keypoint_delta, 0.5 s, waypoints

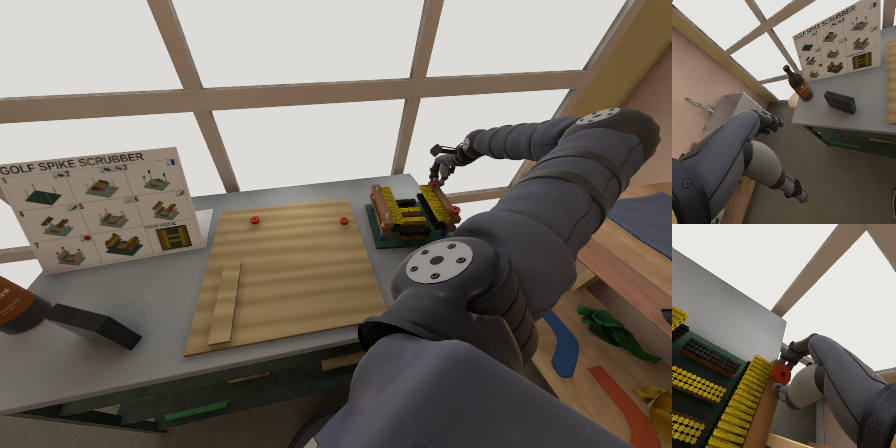R 365 470 693, 0 100 0, -4 0 100, 24, tips 15 29 123, 24 68 125, 6 67 124, -10 40 62, -21 40 56. L -463 141 -108, 0 100 0, 79 0 -61, 96, tips 15 12 123, 21 -106 124, 4 -106 125, -13 -107 122, -28 -104 102. Base. Head -52 44. Camera 603, 0 70 71, 100 0 0

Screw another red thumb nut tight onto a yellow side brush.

R500499500482500519516500480t502522493i498486496m500488496r500501495l500501496 L500500500500500499500500500 B500500500
